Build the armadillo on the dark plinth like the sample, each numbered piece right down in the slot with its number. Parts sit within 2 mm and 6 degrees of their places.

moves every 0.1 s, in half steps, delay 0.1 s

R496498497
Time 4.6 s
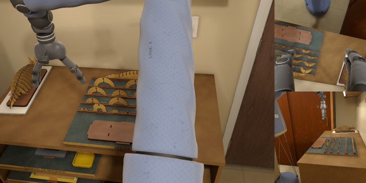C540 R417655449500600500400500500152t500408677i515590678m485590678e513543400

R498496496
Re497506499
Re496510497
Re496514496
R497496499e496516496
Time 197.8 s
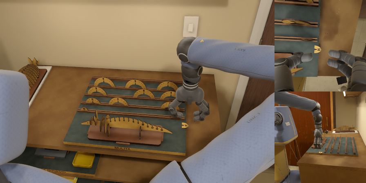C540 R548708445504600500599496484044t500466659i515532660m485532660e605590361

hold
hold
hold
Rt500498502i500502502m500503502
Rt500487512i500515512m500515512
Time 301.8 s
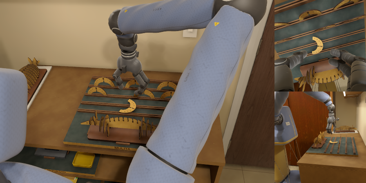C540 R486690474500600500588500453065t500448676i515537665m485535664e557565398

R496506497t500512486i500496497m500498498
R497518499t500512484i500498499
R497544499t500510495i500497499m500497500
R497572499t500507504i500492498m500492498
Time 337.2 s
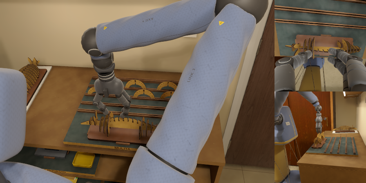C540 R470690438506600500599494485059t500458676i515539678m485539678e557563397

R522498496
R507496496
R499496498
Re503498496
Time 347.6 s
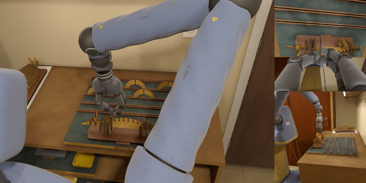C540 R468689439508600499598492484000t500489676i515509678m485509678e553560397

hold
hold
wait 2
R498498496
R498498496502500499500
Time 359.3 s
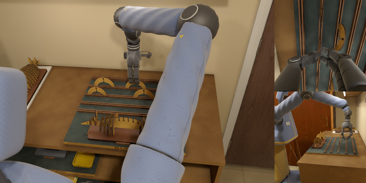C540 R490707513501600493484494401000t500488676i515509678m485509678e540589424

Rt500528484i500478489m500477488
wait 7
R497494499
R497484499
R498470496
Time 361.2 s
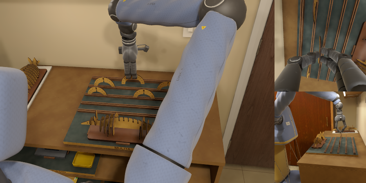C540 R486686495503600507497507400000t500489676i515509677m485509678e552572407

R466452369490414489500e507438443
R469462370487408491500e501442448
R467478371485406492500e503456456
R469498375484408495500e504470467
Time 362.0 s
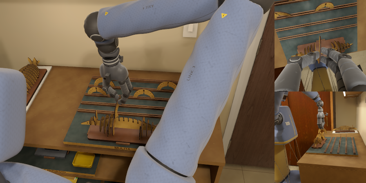C540 R474679444508600502594493467000t500489676i515509677m485509678e556553389

R494542483494482501500
R496524493
R496508497
hold
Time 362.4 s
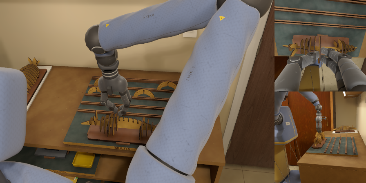C540 R473688439507600498598492484000t500489676i515509677m485509678e556557393

hold
hold
hold
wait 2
Re499498498
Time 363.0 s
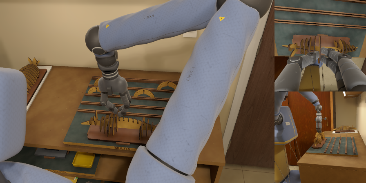C540 R473688439507600498598493484000t500489676i515509677m485509678e556558393

hold
R498498496
hold
R498500496499498498500
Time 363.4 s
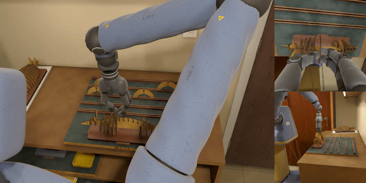C540 R473689438507600498598493484000t500489676i515509677m485509678e556557393

R496504497
R496508497
R496510497
R496510497
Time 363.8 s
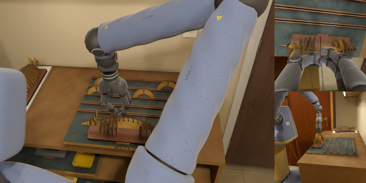C540 R473690438508600498598492485000t500489676i515509677m485509678e555558393

R497508499
R497508499
R499510498
R499510498
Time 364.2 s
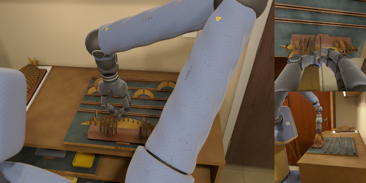C540 R473692438508600498598492485000t500489675i515509677m485509678e555559395

hold
hold
hold
R498500496t500515493i500488495m500487494
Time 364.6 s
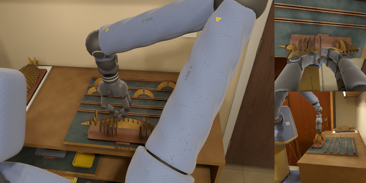C540 R473693438508600498599492485000t500489675i515509677m485509678e555559395

R498496496t500501500i500499500m500499500
R499490498t500499500i500501500m500501500
R499482498t500498500i500502500m500502500
R496472497t500498499i500503499m500503499
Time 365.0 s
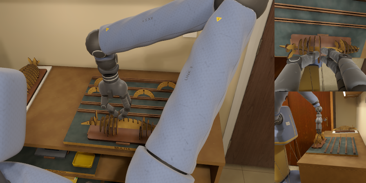C540 R473692438508600498598492485002t500486676i515510678m485510678e555559395

R496468497
R496472497i500503500m500503500
R497480499i500503501m500504501e501490488
Rt500498501
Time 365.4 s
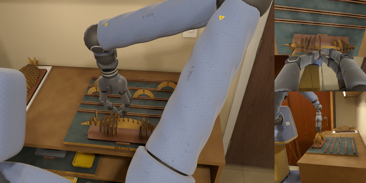C540 R473686438508600498599492485006t500485675i515513677m485513678e555557392

hold
Ri500501500m500501500
Ri500501500
R499496498t500495500i500505500m500504500
R507496496t500487500i500513500m500512500
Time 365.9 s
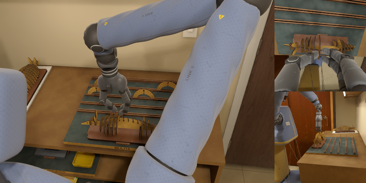C540 R473686438508600498598492485010t500483676i515516678m485516678e555555391

R515498495501500502500t500480500i500520500m500520500
R530498492t500476500i500525500m500525500
R540496491501500502500t500479500i500522500m500522500
R543496492504500503500
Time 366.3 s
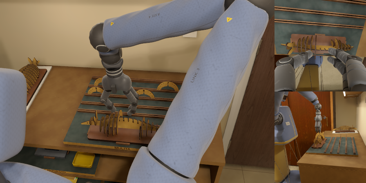C540 R478685437507600498599493485056t500460677i515538678m485538678e559556388

R538496492
R522496496e523504484
R505498497e508500494
R497498499e504500498
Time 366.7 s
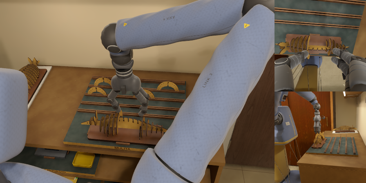C540 R485685436505600500599495485075t500451676i515548678m485548678e567558383

hold
hold
hold
hold
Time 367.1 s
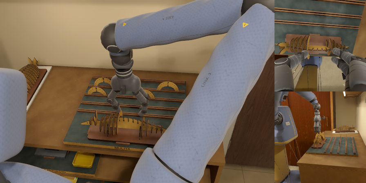C540 R485685436505600499599495485075t500450676i515548678m485548678e567558383

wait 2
R498500496500502500500
R498502496
R498506496
R496508497499500498500
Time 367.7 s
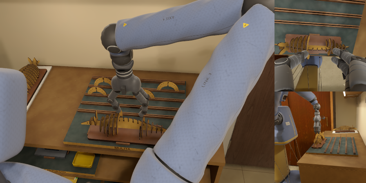C540 R485686436505600499599495484075t500450676i515548678m485548678e567558383

R496508497
R497508499
R499512498
R499514498t500498501
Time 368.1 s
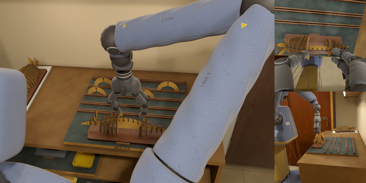C540 R485687436506600499599494484074t500451676i515548678m485548678e567559384

R499516498
R498516496t500497501
R496516497
R497518499500500496500t500496501
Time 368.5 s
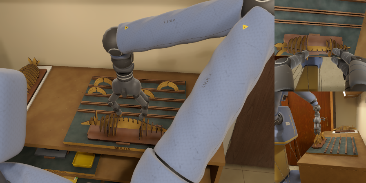C540 R485689436505600499599495484074t500452676i515548678m485548678e568560385

R499516498499500494500
R499514498
R499512498499500494500
R501514497t500497501
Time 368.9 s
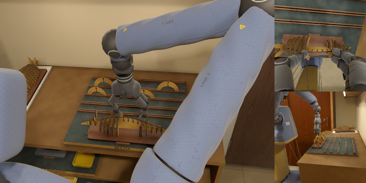C540 R485691436506600499599494484075t500450676i515548678m485548678e567561386

R501518497498500492500
R497498499500500500500
hold
hold
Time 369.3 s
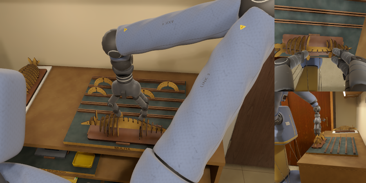C540 R485691436504600500599496484076t500450677i515548678m485548678e569562385

Rt500500499
Rt500501500
hold
R499494498
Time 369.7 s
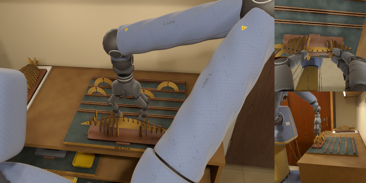C540 R485691436505600500599495484076t500449677i515548678m485548678e568562386

R499486498
R499482498
R496488497
hold
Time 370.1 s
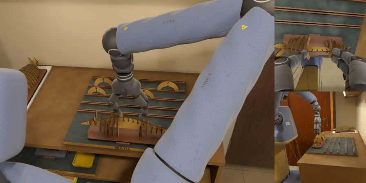C540 R485689436505600499599495484076t500449677i515548678m485548678e568560385

hold
hold
R496496502500502500500t500507500i500492500m500492500
R493496508500506500500t500512500i500488500m500488500
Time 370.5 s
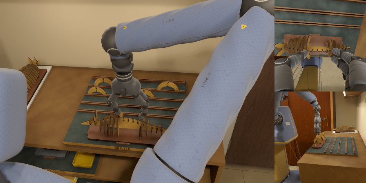C540 R485689436506600499599494484076t500449677i515548678m485548678e568560385

R486498525500514500500t500512500i500488500m500488500
R478498545500524500500t500512500i500488500m500488500
R466498571499538498500t500513500i500488500m500487500e454506547
R456500591499550498500t500513500i500488500m500487500e440510559
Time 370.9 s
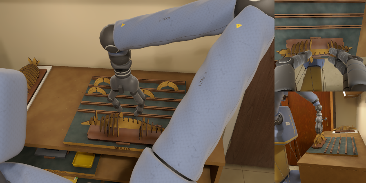C540 R483689442505600499596494473050t500463677i515535678m485535678e564561389

R446500607502560499500t500513500i500488500m500487500e434522569
R444500615502564499500t500504498i500498499m500497499e431530572
R444502620502566499500t500513495i500490497m500490497e425534573
R446504619502566499500t500502500i500498500m500499500e424540572
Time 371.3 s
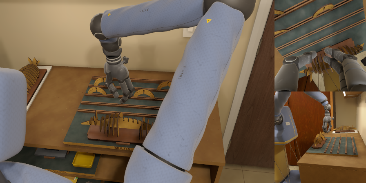C540 R472689465505600495577493436022t500477677i515522678m485521678e549564403

R446506619502566499500t500510497i500492498m500491498e423546570
R446510619504568498500t500517493i500487496m500486495e418552568
R444514620504566498500t500498501i500501501m500501500e412556566
R444516615502564499500t500502500i500497500m500497500e407556560
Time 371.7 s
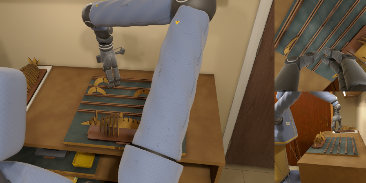C540 R461691491503600493536492407001t500489672i515514675m485512675e531573419

R451518603503558501500t500489505i500506503m500508503e403538547
R460522585504548498500m500505502e413538537
R472526561504534498500e440544532
R481532538504522498500
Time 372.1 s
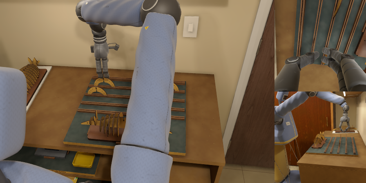C540 R451695513501600492494492400010t500484675i515516677m485515677e510582429

R492534520504512500500
R496534506
R500526500
R496516497
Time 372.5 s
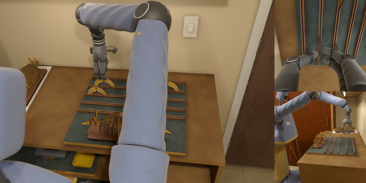C540 R449703519500600493483493402013t500481676i515517678m485517678e507589433

R496506497500500500500
hold
hold
hold
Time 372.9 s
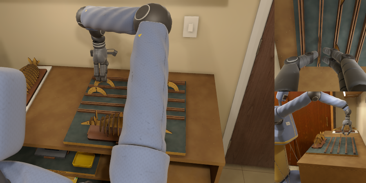C540 R448706519500600493484493402013t500481676i515517678m485517678e507591434

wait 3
R496498497t500504500i500496500m500496500
R495498498
Rt500504500i500496500m500496500
Rt500504500i500496500m500496500
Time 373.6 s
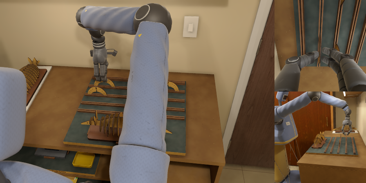C540 R448706519500600493484493402007t500485676i515514678m485514678e507591434

Rt500504500i500496500m500496500
Rt500504500i500496500m500496500
Rt500499500i500500501m500501500
Rt500510496i500492497m500492497
Rt500521489i500484492m500484492
R498496496t500528484i500478488m500478489
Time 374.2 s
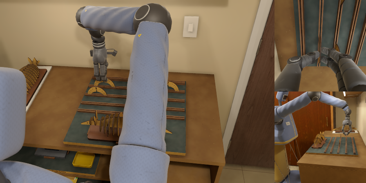C540 R448706519500600493484493402001t500488676i515511678m485511678e507591434

R498486496
R498472496i500478489m500478489
R499456494504500498500
R502446486508500498500
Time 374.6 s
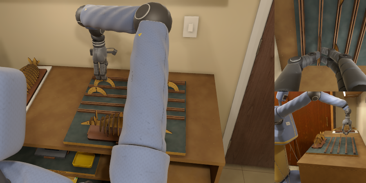C540 R448703519500600493484493402000t500490675i515510677m485510677e507589433

R508444467513500498500
R515446445514496497500
R527448419513486496500e579444452
R534448398511474495500e582438441
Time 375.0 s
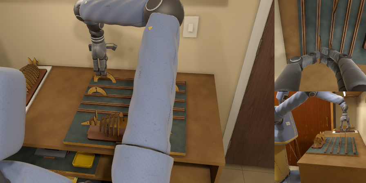C540 R450692513502600502485502401000t500490675i515510677m485510677e517580427

R539446382504454494500e578434432
R540446375498438492500e567434428
R540448375493426490500e557436427
R542452374488420490500e553440427
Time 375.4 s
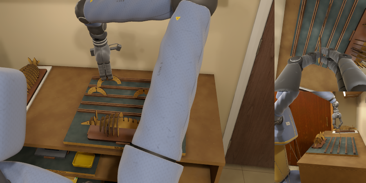C540 R459681489505600509516508402000t500490675i515510677m485510677e535565411

R544460373487418491500e552448425
R545468375487418491500e551456428
R544484377485418492500e552468434
R540500384486420494500e549480442
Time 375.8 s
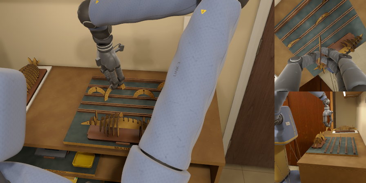C540 R469673462507600506569499428000t500490675i515510677m485510677e547552394

R532522403487428496500e545496460
R525538425487440497500e536510482
R514554453488460499500e524522508
R507560474493478499500e515528521
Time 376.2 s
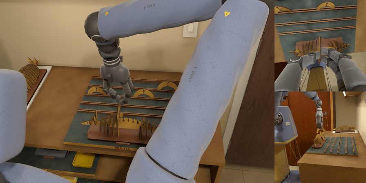C540 R477677441508600502596493473000t500490675i515510677m485510677e556550384

R501548488496490500500e509526522
R497526495e507518514
R498508496e505510506
hold
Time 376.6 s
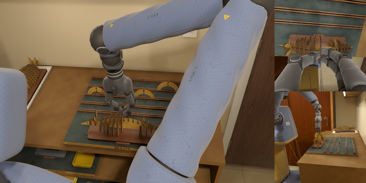C540 R478687438508600499598492484000t500490675i515510677m485510677e558554388

hold
hold
hold
R497498499
hold
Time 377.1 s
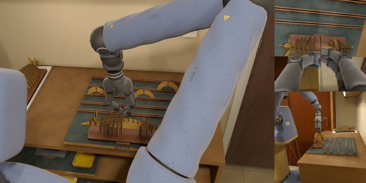C540 R478688437508600499598492484000t500490675i515510677m485510677e558555388

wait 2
R497498499
R496498500
R496500500502502499500
R495502498
R496506497
